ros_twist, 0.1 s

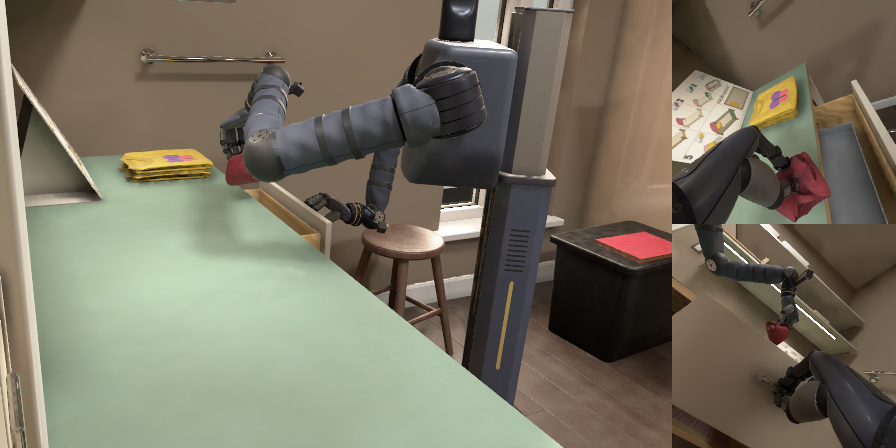R 363 -276 69, 77 48 -41, 35 22 91, 0, tips 16 42 123, 22 50 124, 7 45 124, -12 48 122, -28 56 110. L 503 -145 259, 0 -1 -100, -83 56 -1, 5, tips 18 -28 125, 22 -49 125, 8 -47 126, -13 -47 122, -28 -49 109. Base. Camera 188 1356 639, 5 -94 -33, -99 -8 6

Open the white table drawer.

right_twist: {linear: {x: -0.154, y: -0.097, z: 0.000}, angular: {x: 0.00, y: 0.00, z: 0.00}}
right_gripper: {position: 0.000}
right_thumb: {thumb_x: -0.010, thumb_y: 0.004, thumb_z: 0.003}
right_index: {index_x: 0.000, index_y: 0.000, index_z: 0.000}
right_middle: {middle_x: 0.000, middle_y: 0.000, middle_z: 0.000}
right_ring: {ring_x: 0.000, ring_y: 0.000, ring_z: 0.000}
right_little: {little_x: 0.000, little_y: 0.000, little_z: 0.000}
left_twist: {linear: {x: -0.131, y: -0.230, z: -0.032}, angular: {x: 0.05, y: 0.03, z: -0.68}}
left_gripper: {position: 0.000}
left_thumb: {thumb_x: 0.000, thumb_y: 0.000, thumb_z: 0.000}
left_index: {index_x: 0.000, index_y: 0.000, index_z: 0.000}
left_middle: {middle_x: 0.000, middle_y: 0.000, middle_z: 0.000}
left_ring: {ring_x: 0.000, ring_y: 0.000, ring_z: 0.000}
left_little: {little_x: 0.000, little_y: 0.000, little_z: 0.000}
cmd_vel: {linear: {x: 0.000, y: 0.000}, angular: {z: 0.00}}
